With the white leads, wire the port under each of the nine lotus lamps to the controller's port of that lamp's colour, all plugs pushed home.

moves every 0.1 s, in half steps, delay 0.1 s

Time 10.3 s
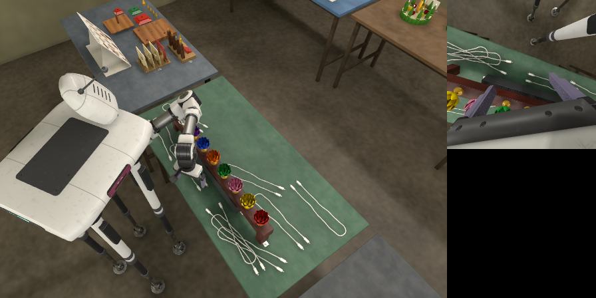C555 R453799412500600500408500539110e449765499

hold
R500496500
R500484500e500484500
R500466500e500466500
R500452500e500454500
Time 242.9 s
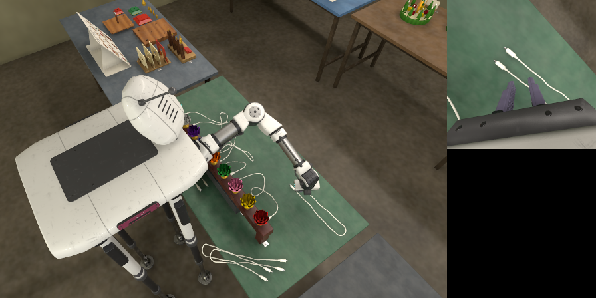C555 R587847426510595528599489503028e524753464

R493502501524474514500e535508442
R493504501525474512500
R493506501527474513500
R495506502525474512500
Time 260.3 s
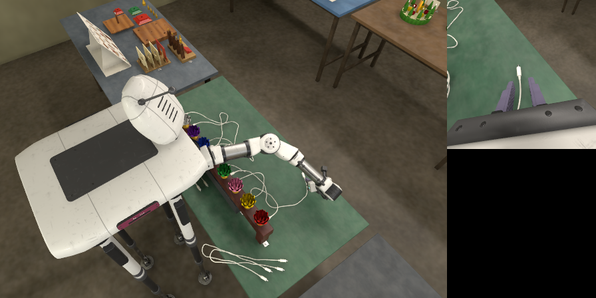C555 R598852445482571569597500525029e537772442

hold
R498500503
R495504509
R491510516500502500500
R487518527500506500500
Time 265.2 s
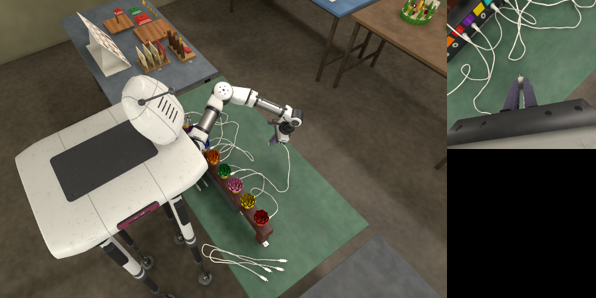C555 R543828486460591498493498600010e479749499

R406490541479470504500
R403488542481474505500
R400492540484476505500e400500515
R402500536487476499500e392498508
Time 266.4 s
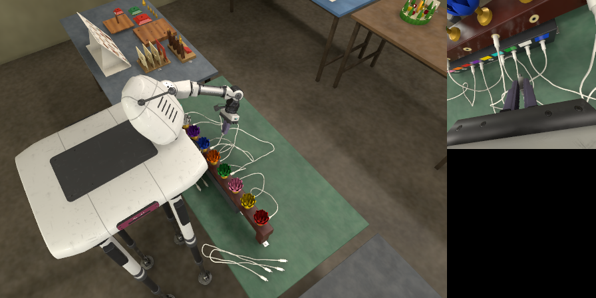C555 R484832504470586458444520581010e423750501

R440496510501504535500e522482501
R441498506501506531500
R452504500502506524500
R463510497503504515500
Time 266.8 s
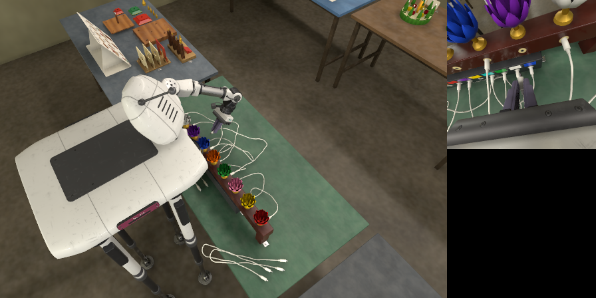C555 R471831506448575459443505582010e426746500

R474510497502502508500
R484506496
R493504496499500502500
R497504498
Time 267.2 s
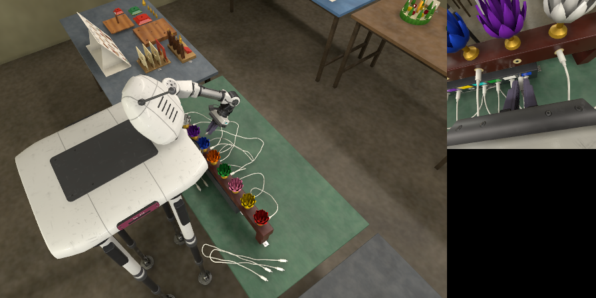C555 R464833505442571461444499583010e426746500

hold
hold
hold
R496498495501500498500
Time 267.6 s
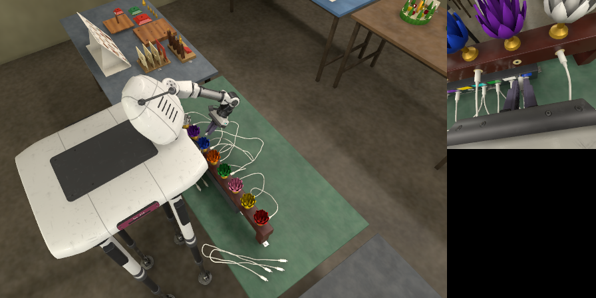C555 R464833505441571461444500583010e426747500

R489496491
R485496489501498498500
R485496489501496498500
R485498489501498498500
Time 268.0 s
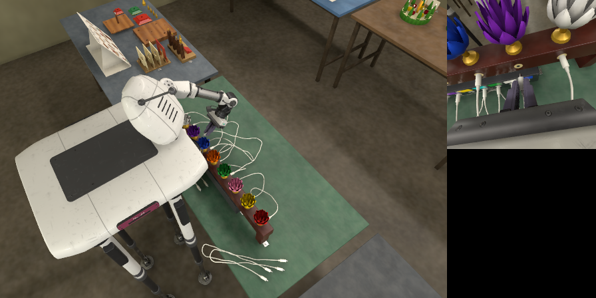C555 R462833503443572461443500582010e423746499

R484498491
R486498492
R488500493
R488500493e492490493
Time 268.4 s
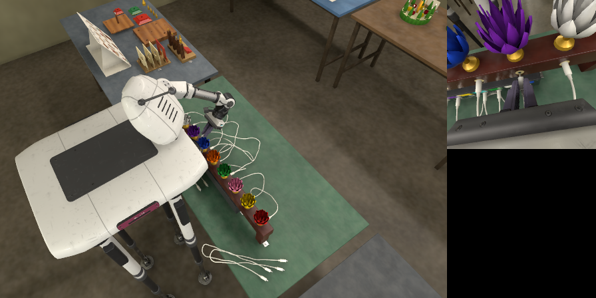C555 R459832501443573461443500582010e419744498

R489500491
R484500491
R483500490
R479502488
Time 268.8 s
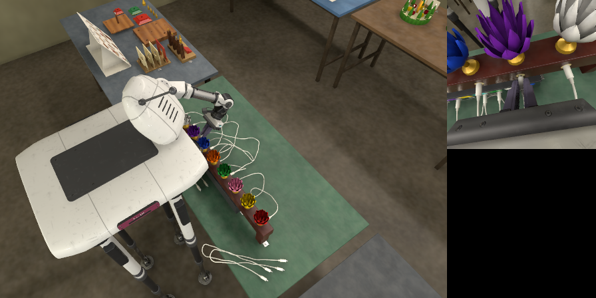C555 R457832500444574462443500582010e417743496

R477502485
R475502484
R475500484
R473500483
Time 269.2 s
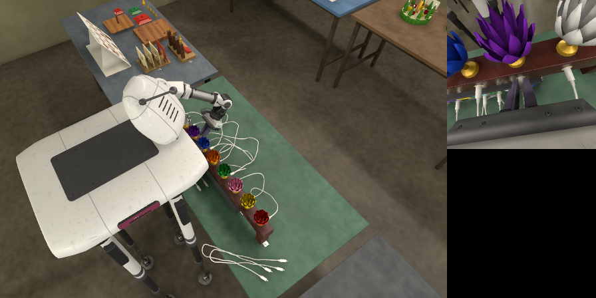C555 R456832499445574462443500582010e416742495

hold
R480500486
R486500492
R493500496
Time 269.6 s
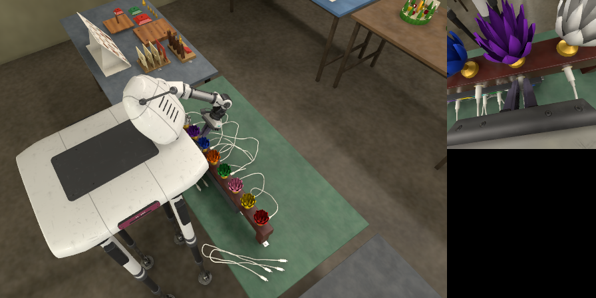C555 R456832499445574462443500582010e416742495

R498500499
R501500503
hold
hold
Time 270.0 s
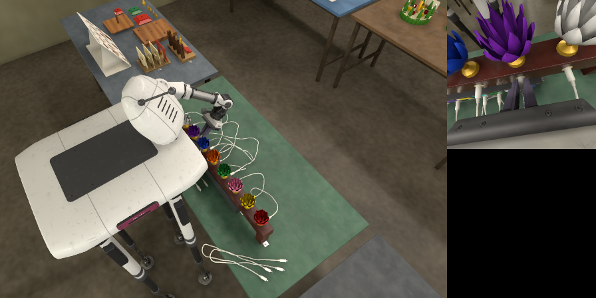C555 R456832499444573461443500582010e417743496

R501500503500500500519
hold
hold
hold
hold
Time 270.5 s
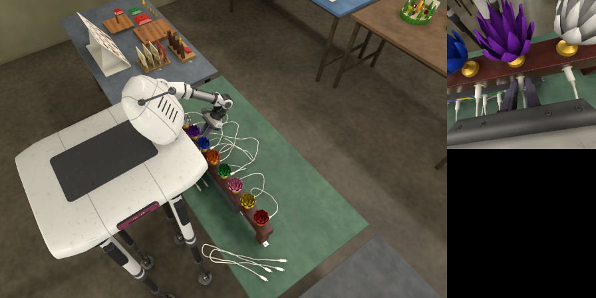C555 R456832500444572460443500582024e417744496

hold
R502498501
R506494501
R513490505
R529482509499500497500e519490504
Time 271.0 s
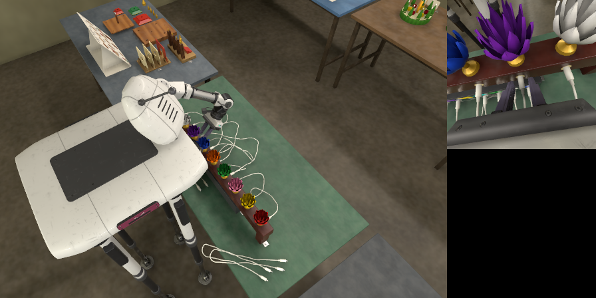C555 R457832500444572461443500582029e418743497

R545476509499500493500
R571478501498500487500
R589482488496500482500
R598492468497502477500e533510514
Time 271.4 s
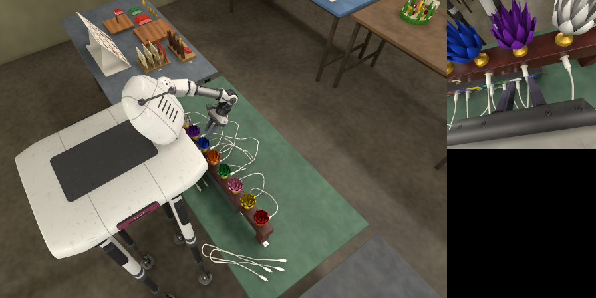C555 R467828501447575460443503582029e423743498

R599502450496504475500e532512513
R593508437496504475500e530516512
R585510431495504476500e525518512
R578512422497504477500e525520512
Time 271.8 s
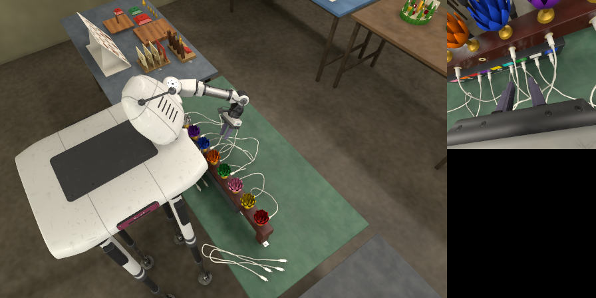C555 R490828490462583459447517583029e431746502

R574510418496506479500e530520512
R571500414495508481500e540518511
R566490411493508484500e543510508
R557476411492508489500e547504506
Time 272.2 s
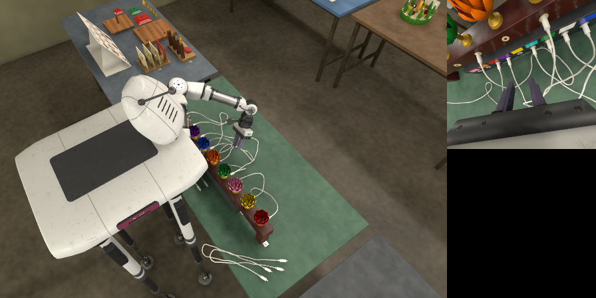C555 R505829475471586459454525585029e437749504

R547462412493510492500e549496502
R537448413491514495500e551488499
R529440415489516499500e553484495
R519432417490518501500e551504499
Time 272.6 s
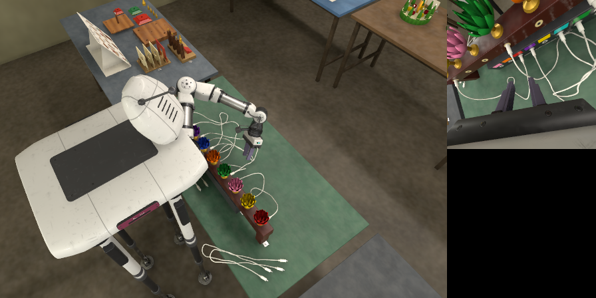C555 R517819454472585456464533587029e451747504

R511428419489520503500e552518502
R503430417487524502500
R498436414486526501500
R492446408487528499500
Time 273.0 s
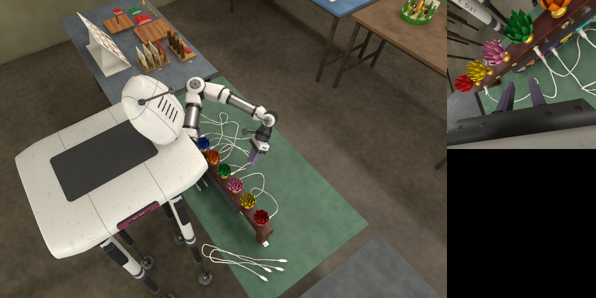C555 R519806438465582455476539589029e459749504

R488456404488528498500e566496484
R483468399487530495500e568494481
R480478397488532493500
R475488397488532493500
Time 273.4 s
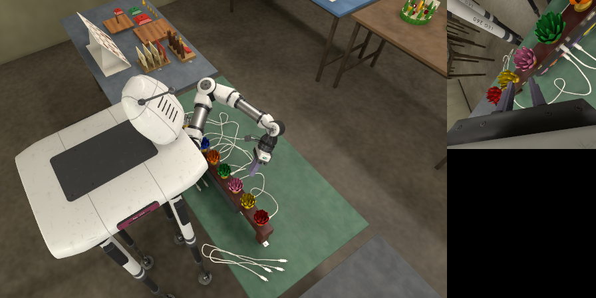C555 R517796415456579456499548588029e478748499

R475494397488532493500
R473498397489530491500e587502455
R472500399492530493500
R471500408493528496500e593524445
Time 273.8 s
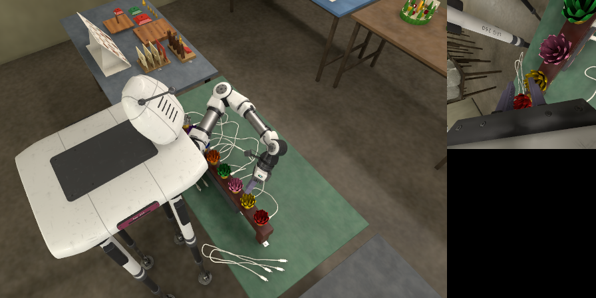C555 R512795395451578461520554582029e492749493

R474500419494524499500e586534445
R480500434496520500500
R485500448497516498500
R489500462498510499500
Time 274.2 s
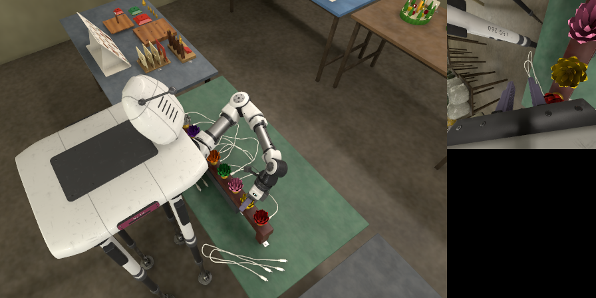C555 R507795377446578468536556575029e510753481

R493500475498506499500
R497500489
hold
R500500500
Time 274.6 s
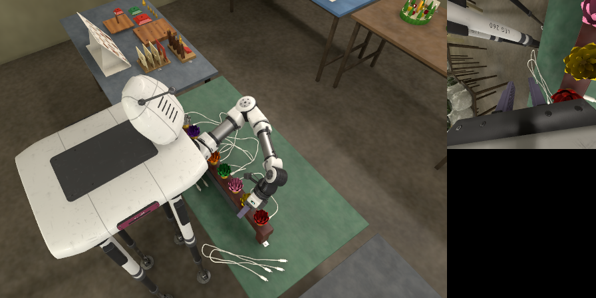C555 R505795371445578470541556572029e515753476

hold
B499501500
B494506500
B486514500
B477523501
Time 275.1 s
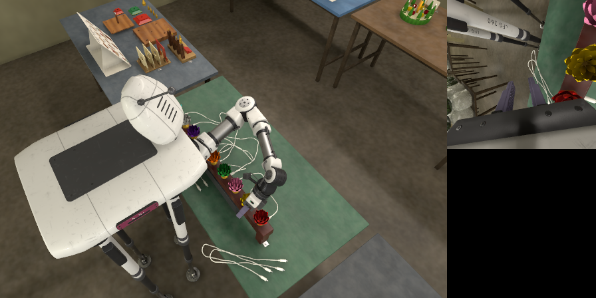C555 R504795372445578470540557572029e514753476

B471530501
B470531500
B473528500
B480520500
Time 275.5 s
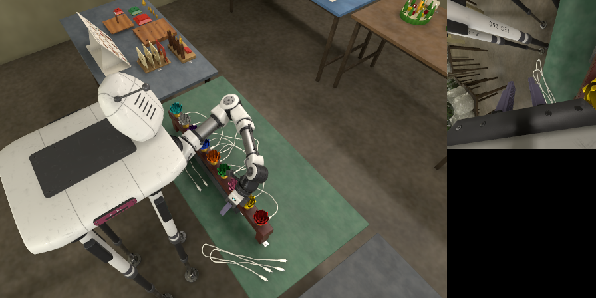C555 R486795375445578470540556572029e498753479

B490510500
hold
hold
hold
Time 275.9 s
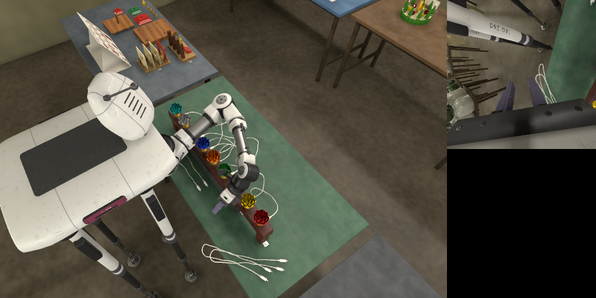C555 R481795376445578470540556572029e490753481

hold
hold
hold
R492502489501506503500
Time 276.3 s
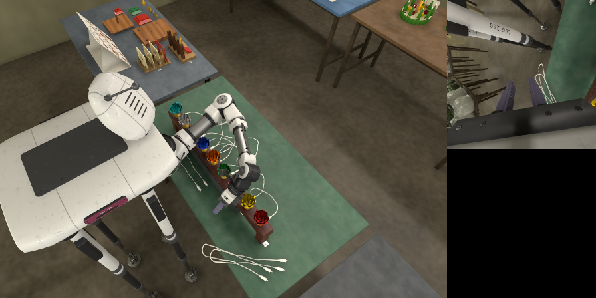C555 R481795376445578470540556572029e491753480

R483504477501512503500
R476512466503518504500
R473524458507522504500
R473542450512528502500e558502409
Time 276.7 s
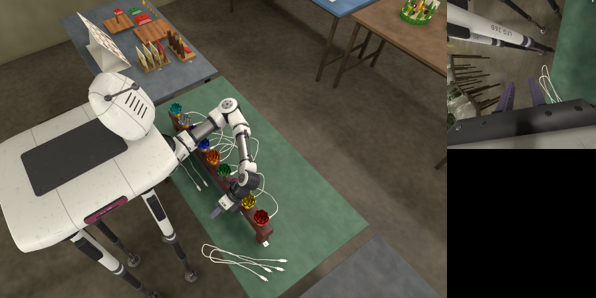C555 R477797371440577477546556569029e496754474

R475560447514530499500e557500390
R480572450519530495500e550498382
R484580454522528489500
R486590460519526486500
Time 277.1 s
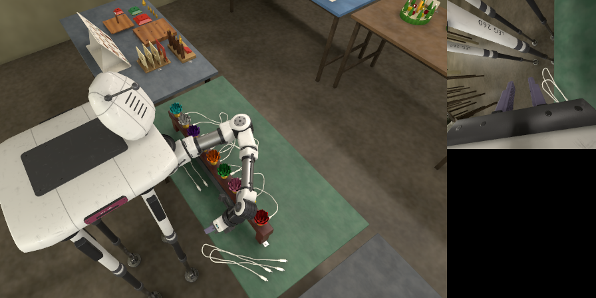C555 R473810360439579501561547563029e508754452

R485596462519526483500e523514385
R484598468517526478500e514508386
R482596474513522473500e504506395
R483586481510518469500e498500409
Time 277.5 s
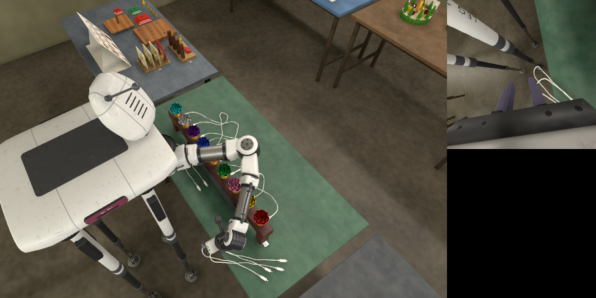C555 R469831352453585523578529555029e514757426

R485572487507512467500e492492420
R487564490504506468500e490490432
R490558494503504474500e490496444
R494548499503502483500
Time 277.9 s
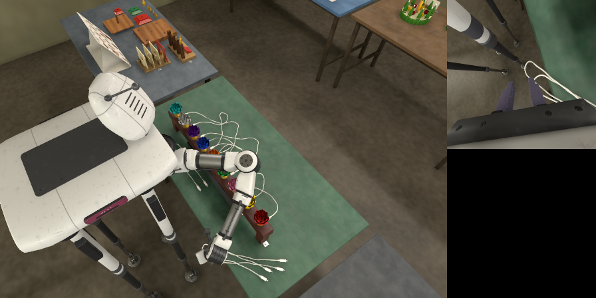C555 R466847349475592532587507549029e513756408

R497538501501500489500
R498526499
R498516499
R500508500
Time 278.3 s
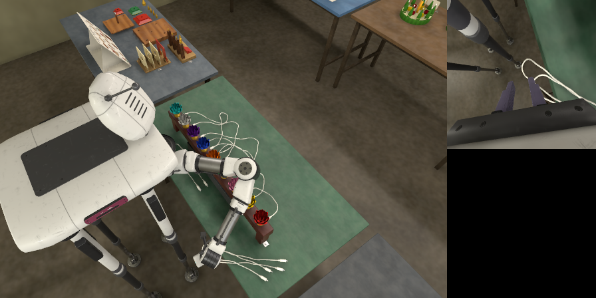C555 R466854349481593533587500549029e512759401

R500504500
hold
hold
hold
R498502508500500500493
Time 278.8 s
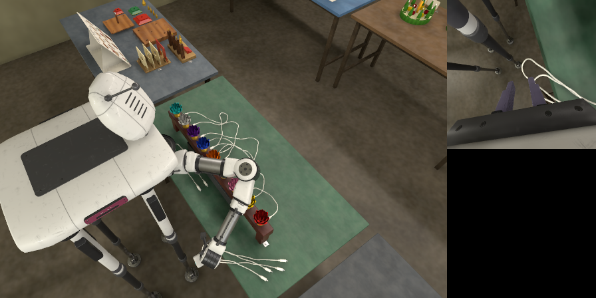C555 R466855349481593533587500549029e512759401

R496506516498498499500
R492520523497494498500
R488532525495492497500e504504514
R490540522497494498500e503510506
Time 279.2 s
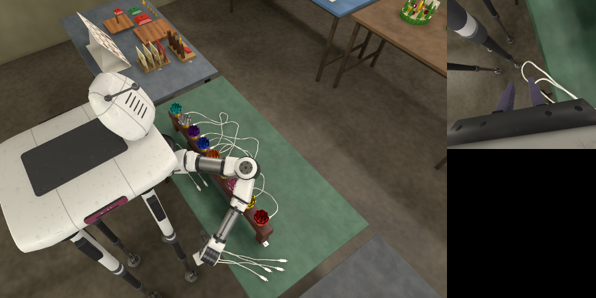C555 R465857352481593531586500551022e513760404

R494542515498496499500
R497542510
R498538503
R499534502
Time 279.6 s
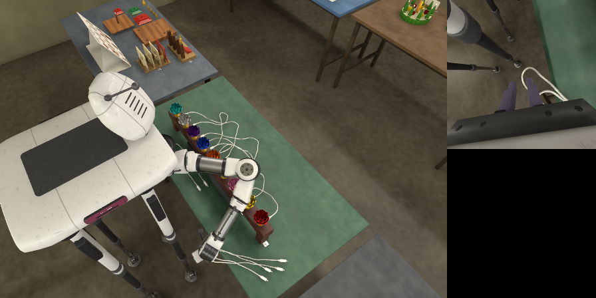C555 R463866356481594529585500553022e513763404

R499532502
R499528502e499510490
R500526500e499508490
R501522498e499510493
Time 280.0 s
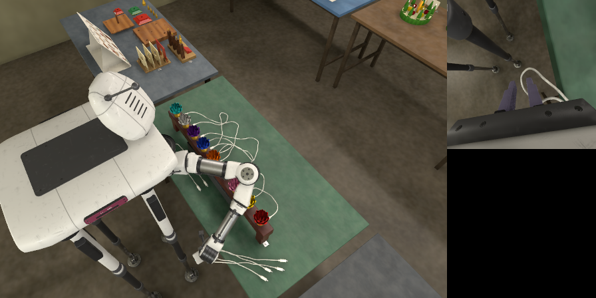C555 R463873356481594529585500553022e513768402

R500516500e498512495
R500510500e499508497
R500506500e500508500
R500504500498500499478
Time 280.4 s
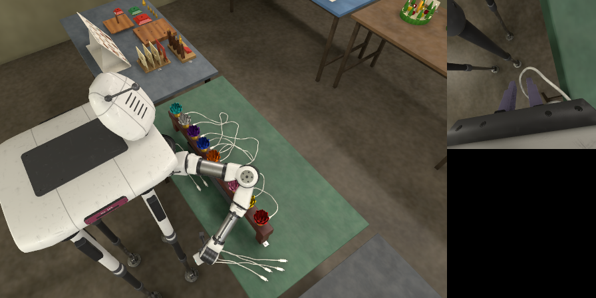C555 R463876356481594529585500553022e513770401

hold
R500500500
hold
hold
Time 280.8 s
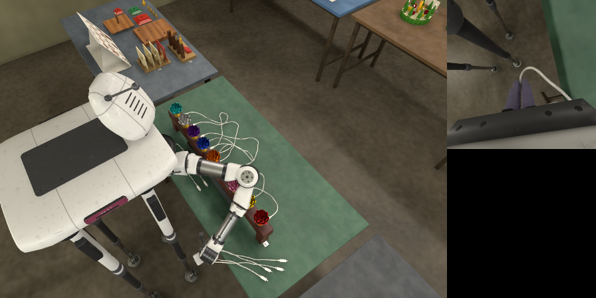C555 R463877356482594528585500553002e513770402

hold
hold
hold
R500492500
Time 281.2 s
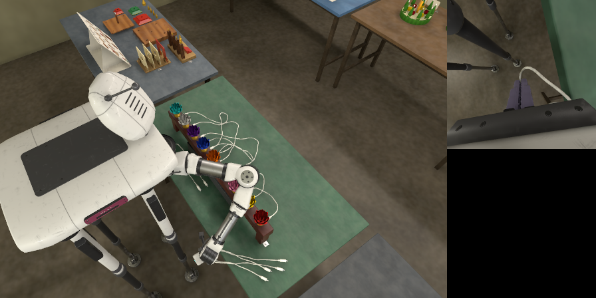C555 R463877356482594528585500553002e513770402

R500482500
R502470501
R502460501
R502450501e498460508
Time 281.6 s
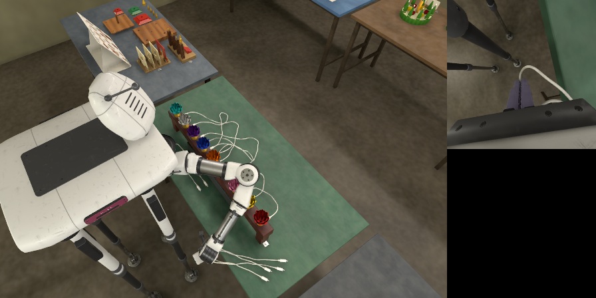C555 R463872356482594528585500553002e513767404

R504442505503500499500
R512440507
R522444510502500501500
R531450515504500505500
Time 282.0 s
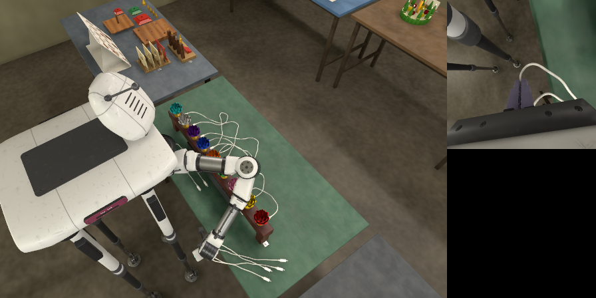C555 R464861357482594529584499554002e513760406

R539454517509500505500e498470531
R542460519512500507500
R544462520514500508500
R548468520514500508500
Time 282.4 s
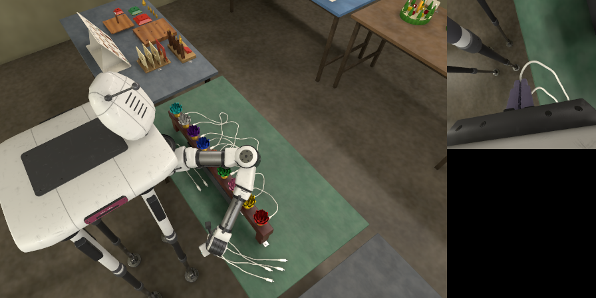C555 R472851361479592534584500553002e513754414

R553472520512500507500
R554476521509500505500e497484521
R554476521505502503500
R554470519503506502500
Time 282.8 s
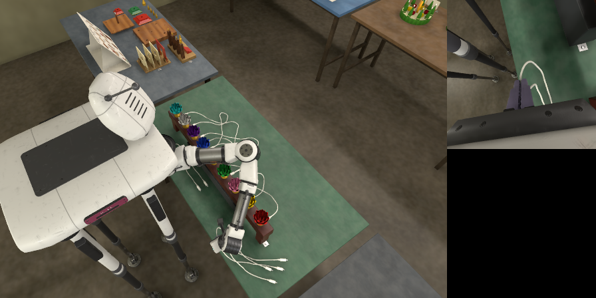C555 R483845365474587541584500554002e513752419

R550460517502510501500
R543450513501518503500
R535442511500526504500e489466508
R528440507500532504500
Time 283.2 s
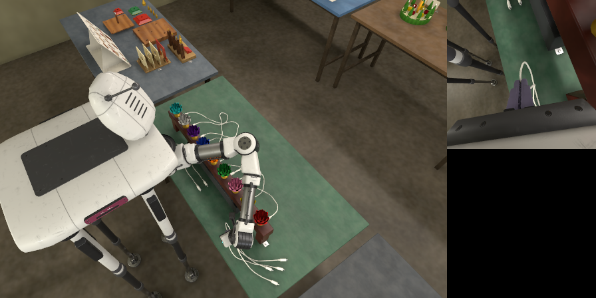C555 R493836369475586544588501547002e512748424

R521442503500534504500
R515446502498536503500
R511448501495536504500
R509452500495536504500e495488513
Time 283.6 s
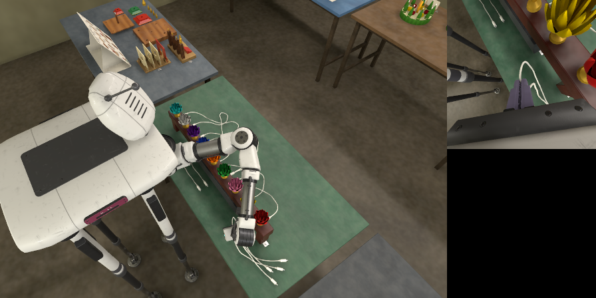C555 R498824370484586549597505524002e509741425

R510456499494536503500e501504519
R507458499492536502500e500502521
R507460499491536504500e494492522
R505460498489536503500
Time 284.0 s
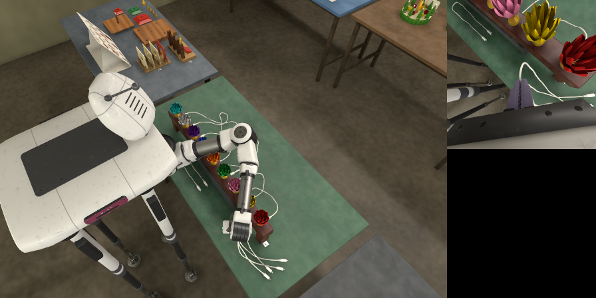C555 R500814370495588547600508496002e509740429

R505462498486534504500
R505462498486534504500
R505462498486534504500
R504462497484532505500e491494536
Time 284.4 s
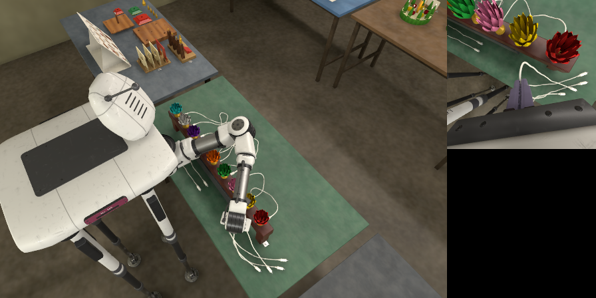C555 R501805370504592538595509469002e507738435

R504464497484532505500e492496539
R505462498484532505500e493504537
R506462497481530505500e493510542
R506460497481530505500
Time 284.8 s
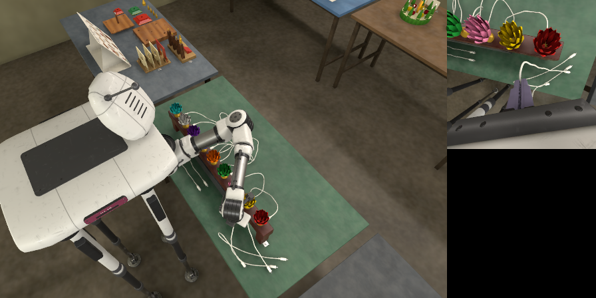C555 R502797369508596525584507446002e505738444

R505456496482532504500
R505452496481532501500
R506448497479530500500e485498540
R505444498480528498500e482492536
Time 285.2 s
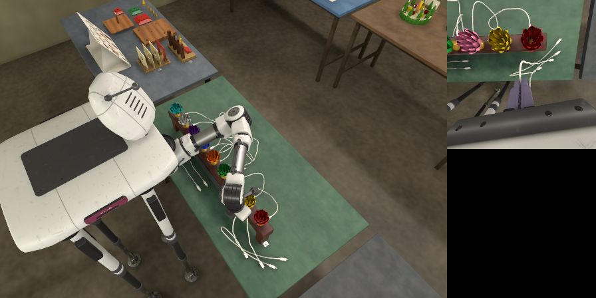C555 R504787368510599509569500428002e504741452

R504440497482526495500e486498529
R505440496483522493500e490502522
R506438497483518490500
R506436497482516487500
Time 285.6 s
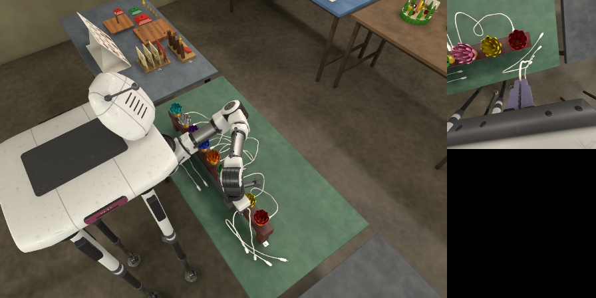C555 R505775368514599493553487417002e501740458

R505438498481514485500
R504444497483510486500
R504450497485508487500
R504458497486506488500e489496515
